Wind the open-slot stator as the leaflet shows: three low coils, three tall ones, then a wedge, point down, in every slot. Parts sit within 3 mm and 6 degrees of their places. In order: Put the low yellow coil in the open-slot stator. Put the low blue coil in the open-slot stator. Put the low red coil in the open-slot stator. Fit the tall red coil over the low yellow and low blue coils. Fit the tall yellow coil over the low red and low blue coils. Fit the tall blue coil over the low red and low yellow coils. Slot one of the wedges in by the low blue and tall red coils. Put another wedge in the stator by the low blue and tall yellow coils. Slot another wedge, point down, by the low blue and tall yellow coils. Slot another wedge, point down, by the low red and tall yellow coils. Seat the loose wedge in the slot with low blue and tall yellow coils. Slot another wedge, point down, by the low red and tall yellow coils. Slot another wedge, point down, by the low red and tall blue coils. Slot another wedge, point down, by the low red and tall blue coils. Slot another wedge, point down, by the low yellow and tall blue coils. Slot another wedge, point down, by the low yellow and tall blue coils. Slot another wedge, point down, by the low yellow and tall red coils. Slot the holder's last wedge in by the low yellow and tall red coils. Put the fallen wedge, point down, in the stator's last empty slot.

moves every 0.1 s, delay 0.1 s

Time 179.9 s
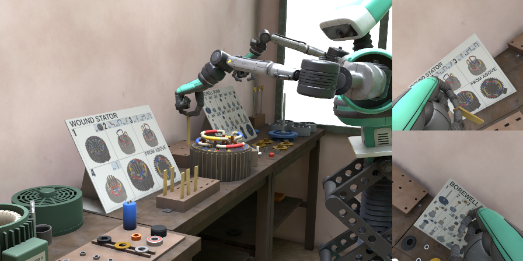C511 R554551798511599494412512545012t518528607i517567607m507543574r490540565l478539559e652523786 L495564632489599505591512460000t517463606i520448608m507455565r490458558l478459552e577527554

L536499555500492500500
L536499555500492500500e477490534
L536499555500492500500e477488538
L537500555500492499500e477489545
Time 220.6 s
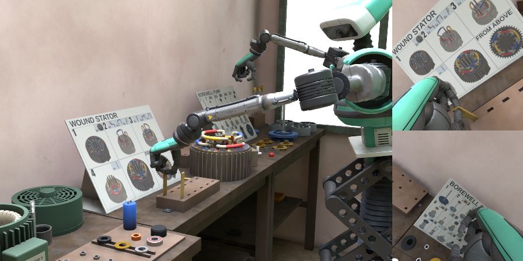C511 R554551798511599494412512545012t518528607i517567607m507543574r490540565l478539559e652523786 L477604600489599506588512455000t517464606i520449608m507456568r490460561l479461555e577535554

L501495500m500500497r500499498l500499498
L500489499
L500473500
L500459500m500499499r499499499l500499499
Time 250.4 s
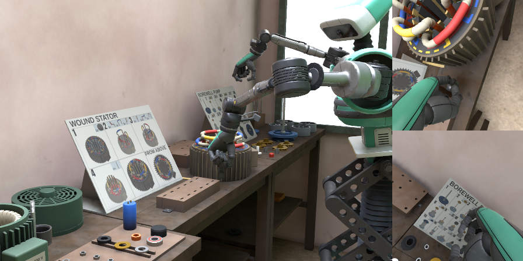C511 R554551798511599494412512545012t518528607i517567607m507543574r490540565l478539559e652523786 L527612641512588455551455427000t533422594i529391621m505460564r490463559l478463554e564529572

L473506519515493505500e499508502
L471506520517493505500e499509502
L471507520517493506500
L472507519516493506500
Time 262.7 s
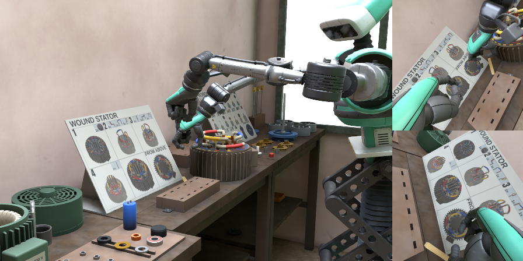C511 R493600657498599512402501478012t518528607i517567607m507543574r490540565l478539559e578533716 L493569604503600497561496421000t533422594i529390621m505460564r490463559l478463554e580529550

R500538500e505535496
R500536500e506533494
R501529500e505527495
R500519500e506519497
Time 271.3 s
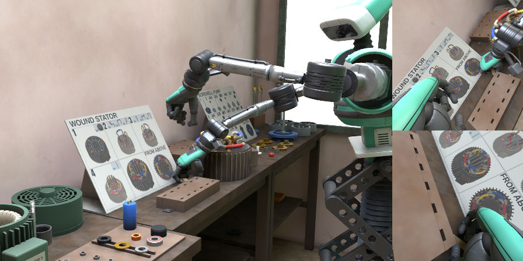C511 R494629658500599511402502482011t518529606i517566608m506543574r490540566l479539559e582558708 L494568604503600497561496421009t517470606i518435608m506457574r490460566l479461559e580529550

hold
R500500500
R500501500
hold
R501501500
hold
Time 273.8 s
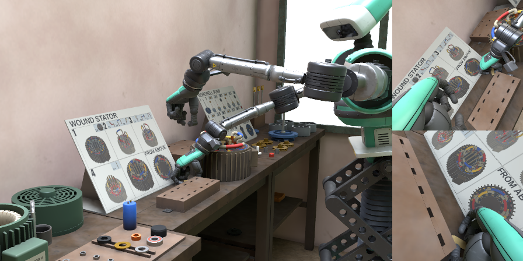C511 R493631657501600501401501487011t518529606i518565607m506543574r490540566l479539559e583559708 L494568604503600497561496421009t517470606i518435608m506457574r490460566l479461559e580529550

R500501500499500501500
hold
R500501501500500501500
hold
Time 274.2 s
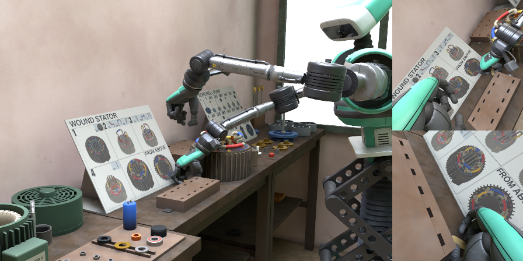C511 R492631657500600500401500487011t518529606i517566608m506543574r490540566l479539559e583560709 L494568604503600497561496421009t517470606i518435608m506457574r490460566l479461559e580529550

hold
hold
Rt500504501i500496501
Rt500505500i501495500
Ri501495500
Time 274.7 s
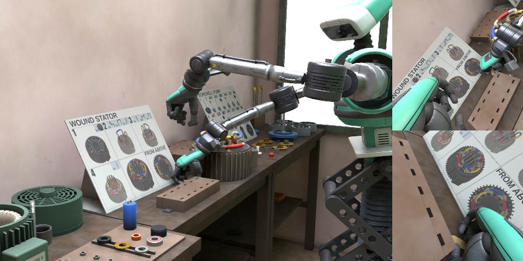C511 R492631657499600500401499487008t518531607i517564608m506543574r490540566l479539559e583560709 L494568604503600497561496421009t517470606i518435608m506457574r490460566l479461559e580529550

Ri501495500
Ri500495500
Rt500501500i500495500
Rt500499499i500499499r500500499
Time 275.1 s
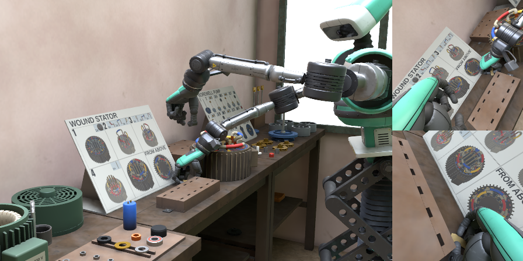C511 R492631657499600500401499487003t518533606i518559608m506543574r490540566l479539559e583560709 L494568604503600497561496421009t517470606i518435608m506457574r490460566l479461559e580529550

Rt500502498i500498498m500500497r500500497l500501498
Rl501500497
Rt500504499i500497499m500500497r500500497l501500497
R500500500t500503499m500500497r500500497l501500498
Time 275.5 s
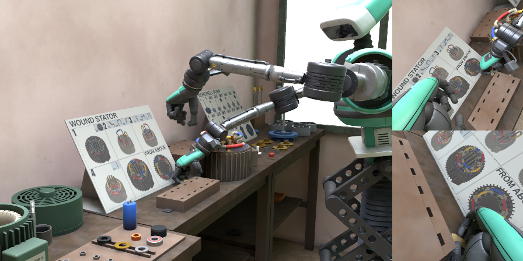C511 R492631657499600500401499487003t518533606i518559607m506543571r490540563l479539557e583560709 L494568604503600497561496421009t517470606i518435608m506457574r490460566l479461559e580529550

Ri501496499m500500497r500500497l500500498
Rm500500497r500500497l500500498
R500500500
R500499500m500500497r500501498l500501498
R500498500
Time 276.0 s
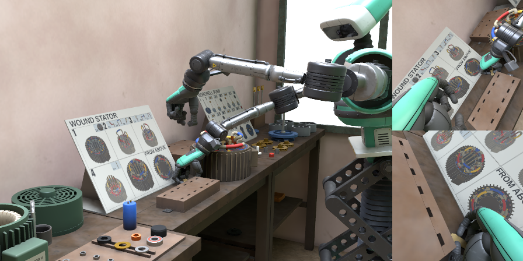C511 R492631657499600500401500487003t518533606i519559608m506543568r490540560l479539554e583560709 L494568604503600497561496421009t517470606i518435608m506457574r490460566l479461559e580529550

R500497500
R500495500m500501499r499501499l500501499
R500494500
R500493500
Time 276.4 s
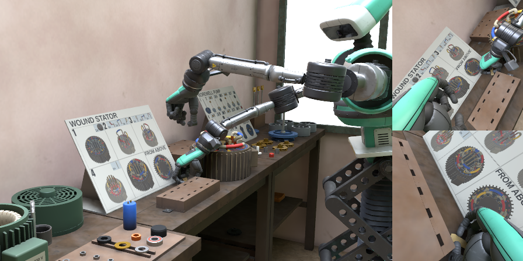C511 R492630657500600500401500487003t518533606i519559608m506544565r490541558l479540553e583559710 L494568604503600497561496421009t517470606i518435608m506457574r490460566l479461559e580529550

R501492500
R501490500
R500490500
R500490500
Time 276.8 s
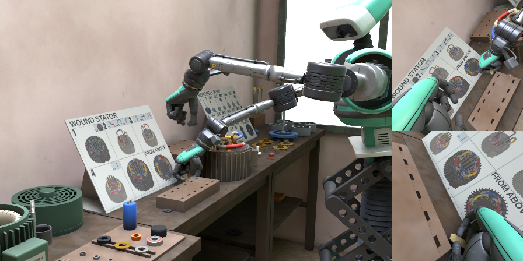C511 R493627657499600500401499487003t518533606i519559608m506544565r490542558l478541552e582558712 L494568604503600497561496421009t517470606i518435608m506457574r490460566l479461559e580529550

R500490500
R500490500
R500490500
R500491500
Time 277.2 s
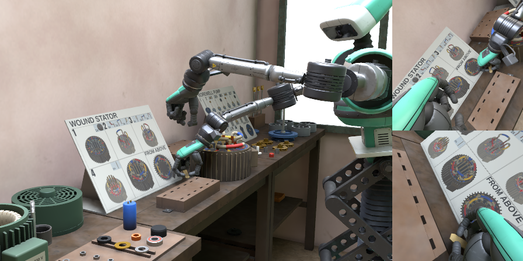C511 R492623657499600500401499487003t518533606i519559608m506544565r490542558l478541552e582557713 L494568604503600497561496421009t517470606i518435608m506457574r490460566l479461559e580529550

R501493500
R501496500
hold
hold
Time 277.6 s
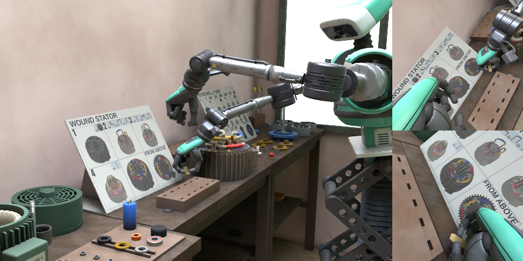C511 R493620657499600500401499487003t518533606i519559608m506544565r490542558l478541552e581556714 L494568604503600497561496421009t517470606i518435608m506457574r490460566l479461559e580529550

R500497500
R500494500
R500491500
R500489500
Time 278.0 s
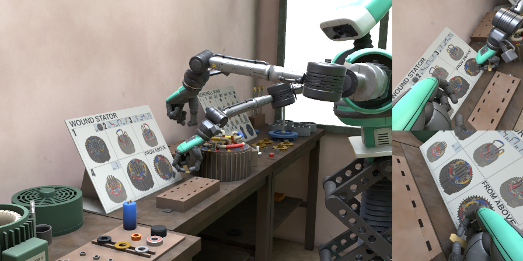C511 R492618657499600500401500487003t518533606i519559608m506544565r490542558l478541552e581555714 L494568604503600497561496421009t517470606i518435608m506457574r490460566l479461559e580529550

R501487500
R501484500
R500477500
R500469500e496484506
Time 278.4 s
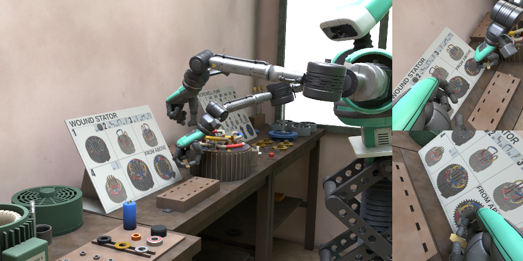C511 R493613657499600500401499487003t518533606i519559608m506544565r490542558l478541552e581554716 L494568604503600497561496421009t517470606i518435608m506457574r490460566l479461559e580529550

R500461500e496480507
R501458500e496480506
R501456500
R500456500
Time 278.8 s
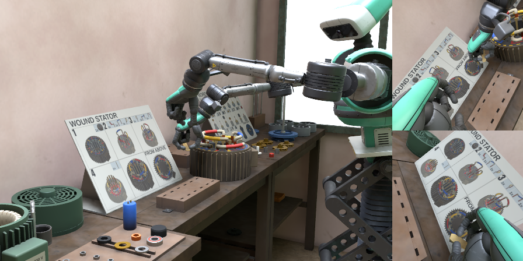C511 R493597657499600500401499487003t518533606i519559608m506544565r490542558l478541552e579546719 L494568604503600497561496421009t517470606i518435608m506457574r490460566l479461559e580528550

R500456501
R501456500 L500499501
R500457500 L501498505
R501459500e498479497 L504496511501500500500
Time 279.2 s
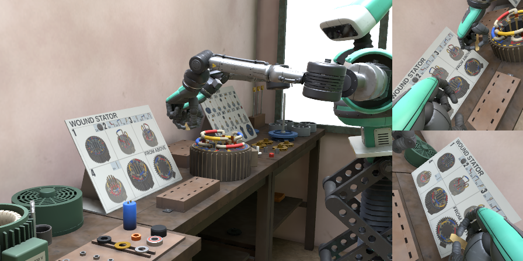C511 R493579657499600500401499487003t518533606i519559608m506544565r490542558l478541552e578539720 L494568604503600497561496421009t517470606i518435608m506457574r490460566l479461559e580529550

R502468503501499501500e499483502 L508492523502501500500
R505477507503497502500e501487510 L512488536503501500500
R513487516508495506500 L516484549503502499500
R520493525513492509500 L519482556504502499500
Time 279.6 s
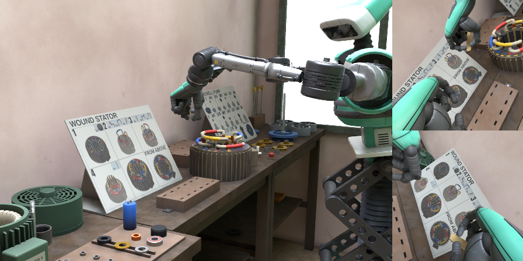C511 R494567659497600503401498484003t518533606i519559608m506544565r490542558l478541552e578532721 L497565615503600500560498420009t517470606i518435608m506457574r490460566l479461559e579528551

R527496533518489512500 L520481559504502499500
R532497538523488513500 L520480560505501499500e486489517
R534498540526489513500 L520481559505502498500
R533498540528490512500 L520481558505502498500
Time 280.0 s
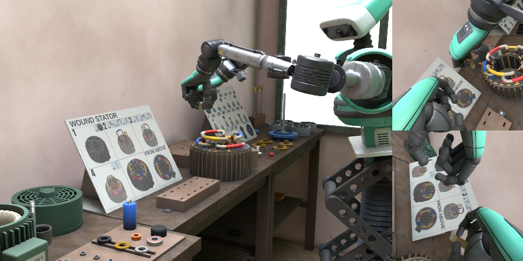C511 R504565673477593528406486468003t518533606i519559608m506544565r490542558l478541552e582530738 L505557639505600506558502419009t517470606i518435608m506457574r490460566l479461559e574525557

R533500540530491510500 L520483558504502498500
R532500540531493509500 L519481559504502498500e484489527
R532500541533495507500e515484521 L520481559505502498500e484486530
R532500541534496506500e514483517 L520481559505502498500e486487533
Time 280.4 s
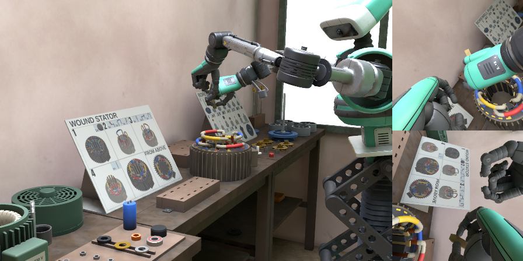C511 R517563691459570558413489452003t518533606i519559608m506544565r490542558l478541552e589526752 L513549664508599511556505417009t517470606i518435608m506457574r490460566l479461559e567521567

R532499541535498504500e513484513 L520480559505502498500e486489535
R531500541536500502500e511486510 L520480559505502498500e487489538
R528501538534501501500e508488507 L520481559505502498500e490490542
R524501534530502500500e506490504 L519482558504502497500e492491544
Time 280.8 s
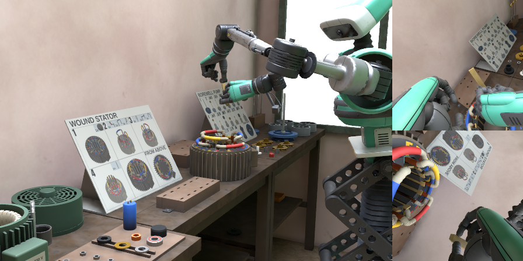C511 R529562709453532583415509448003t518533606i519559608m506544565r490542558l478541552e595519759 L522541688512598517553508416009t517471606i518435608m506457574r490460566l479461559e561516582

R517500525522503499500 L518483554504502497500e495490541
R511500515514502499500 L516486547504502498500
R505500506507501499500 L511489533503501499500
L507493520
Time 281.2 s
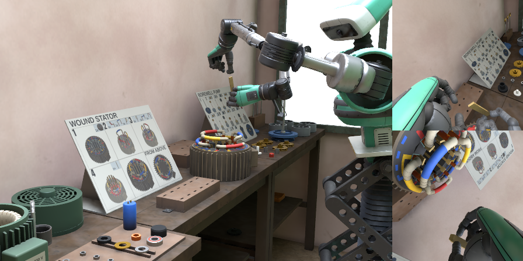C511 R536561718455509589414523454003t518533606i519559608m506544565r490542558l478541552e597516760 L529535710516596521551510415009t517470606i518435608m506457574r490460566l479461559e559512599

L503496508
L501499502501500500500
hold
hold
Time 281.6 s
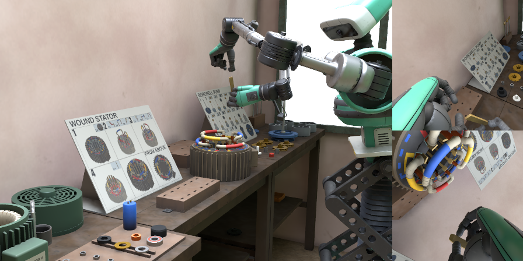C511 R536561718456508589414524455003t518533606i519559608m506544565r490542558l478541552e597516760 L530534713517596522551511415009t517471606i518435608m506457574r490460566l479461559e559511604

L502503499502500501500
L504507499504499501500
L505512497506499502500
L506513497507499502500
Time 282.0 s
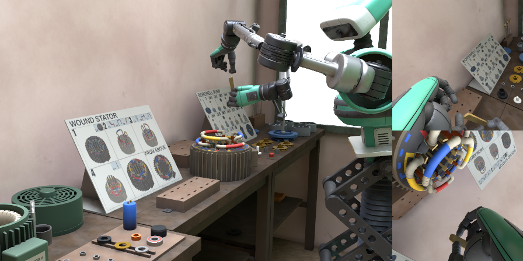C511 R536561718456508589414524455003t518533606i519559608m506544565r490542558l478541552e597516760 L531536713516595526552515416009t517471606i518435608m506457574r490460566l479461559e559513601

L504510498505499501500
L502503499
L501500500
hold
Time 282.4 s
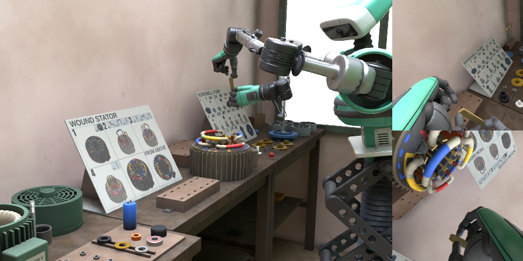C511 R536561718456508589414524455003t518533606i519559608m506544565r490542558l478541552e597516760 L532539713514594532552520417009t517471606i518435608m506457574r490460566l479461559e558515596

hold
hold
L501504501500502500500
L503509503501503500500
L503510504
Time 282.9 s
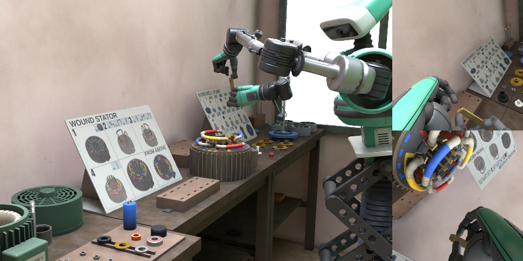C511 R536561718456508589414524455003t518533606i519559608m506544565r490542558l478541552e597516760 L532540713514594532551520416009t517471606i518435608m506457574r490460566l479461559e558516596

L502508503t500498501i500503500
L501505501t500495501i500505500
Lt500496500i500505500
L500500500t500497500i500505500
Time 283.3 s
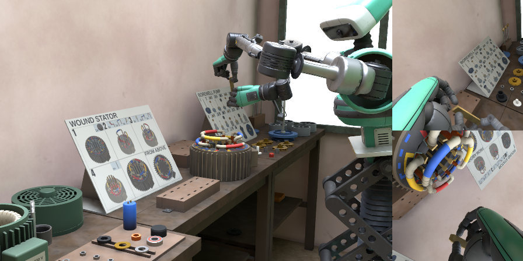C511 R536561718456508589414524455003t518533606i519559608m506544565r490542558l478541552e597516760 L533543714515594532550521416005t517467607i518439608m506457574r490460566l479461559e558518597

Li501505500
Lt500498500i501506500
Lt500498500i501506500
Rt501502499i500496498r500501499 Lt500497499i500505499
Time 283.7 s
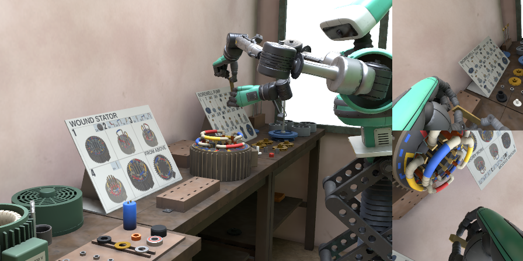C511 R536561718456508589414524455003t518533606i519559608m506544565r490542558l478541552e597516760 L533543714515594532550521416000t517465607i519445608m506457574r490460566l479461559e558518597

Lt500497499i500503499
Lt500500499
Lt501498498i501504497m500500497r500500498l500500498
Lr500500497l501500497
Lt501496498i501504498m500500497r500500497
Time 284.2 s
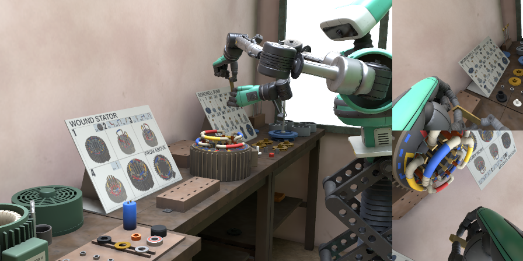C511 R536561718456508589414524455003t518533606i518559608m506544565r490543557l478541552e597516760 L533543714515594532550521416000t517464606i519448608m506457574r490460565l479461559e558518597

Lm500500497r500500497l501499497
Lt500496499m500500497r500500497
Lm500500497r500500497l500500498
Lt500496498m500500497r500500497l500500498
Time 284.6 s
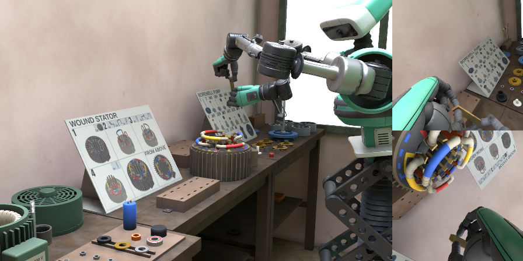C511 R536561718456508589414524455003t518533606i518559608m506544565r490543557l478541552e597516760 L533543714515594532550521416000t518464606i520448608m506457569r490460561l479460555e558518597

Ri501497498
R501500500t500501500i500499500 Lm500499498r500499498l500499499
R501500499t500499500i500501500
Rt500498500i500502500
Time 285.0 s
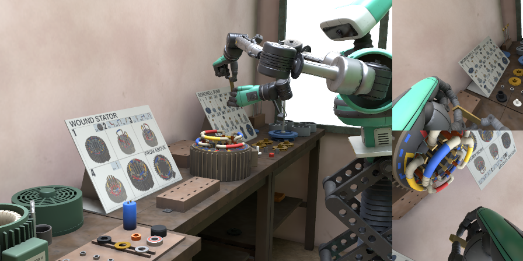C511 R536561718456508589414524455003t518533606i518559608m506544565r490543557l478541552e597516760 L533543714515594532550521416000t518463606i520448608m506456566r490459558l479460553e558518597

Rt500497500i500503500 Lm500500499r500498499l500499499
Rt499494501i499507500m500499504r500498503l500500502
Rt499496500m500500506r500497504l501497503
Rm500500506l501498505
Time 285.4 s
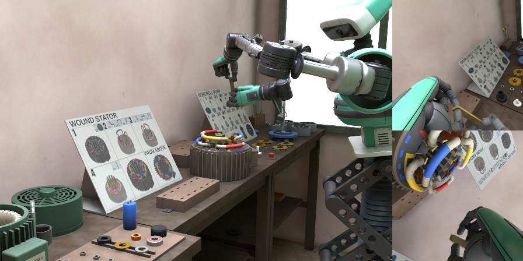C511 R536561718456508589414524455011t518528607i518564608m506544567r490541559l478541553e597516760 L533543714515594532550521416000t517463606i520448608m507456565r490457557l478459552e558518597

R501499499m500500505r500500505
R503499496l500500503
R505499491m500500502r500501503
R509498483r500500502l500500502
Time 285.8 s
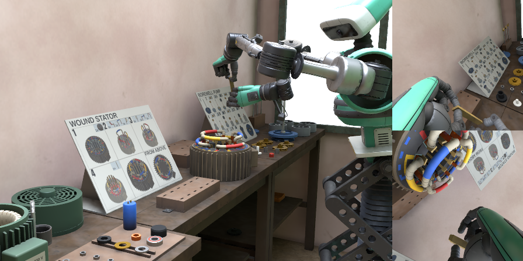C511 R537561717456508589414524455013t517527606i517567608m506544573r490540564l479539558e597516760 L533543714515594532550521416000t517463606i520448608m507456565r490457557l478459552e558518597

R512497476m500500501
R510498478 L498500499499499501500e501494501
R507499486 L495500497498497502500
R503499494 L488500492496492505500
